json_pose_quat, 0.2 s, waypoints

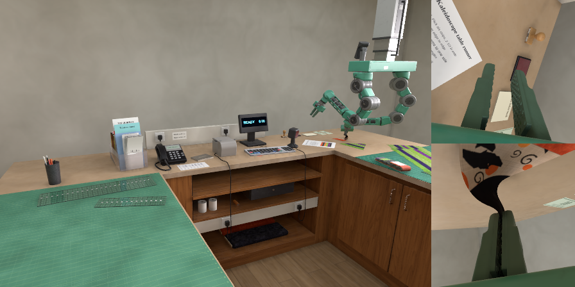R 370 -113 53, 53 -55 -65, 69 72 -5, 2. L 436 296 248, 45 30 -84, 88 -1 47, 22. Base. Camera -1545 2276 688, 87 -43 -26, -44 -90 0
{"right": {"position": [0.370, -0.113, 0.053], "rotation": [0.382, 0.327, 0.846, -0.177], "gripper": 0.002}, "left": {"position": [0.436, 0.296, 0.248], "rotation": [0.064, 0.657, 0.699, 0.275], "gripper": 0.022}, "base": [0.000, 0.000, 0.000]}

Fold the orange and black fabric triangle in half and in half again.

{"right": {"position": [0.375, -0.104, 0.052], "rotation": [0.369, 0.265, 0.861, -0.229], "gripper": 0.000}}
